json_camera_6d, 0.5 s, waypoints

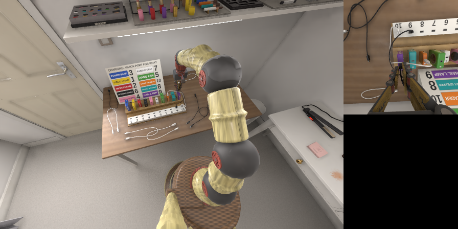R 54 -214 918, -2 42 91, -97 22 -12, 10. Base. Camera 830, 0 -51 -86
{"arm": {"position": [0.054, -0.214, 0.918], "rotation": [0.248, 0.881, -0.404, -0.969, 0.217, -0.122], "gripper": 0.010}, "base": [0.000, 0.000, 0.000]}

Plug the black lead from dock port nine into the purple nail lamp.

{"arm": {"position": [0.055, -0.212, 0.918], "rotation": [0.248, 0.877, -0.411, -0.968, 0.216, -0.123], "gripper": 0.001}, "base": [0.000, 0.000, 0.000]}
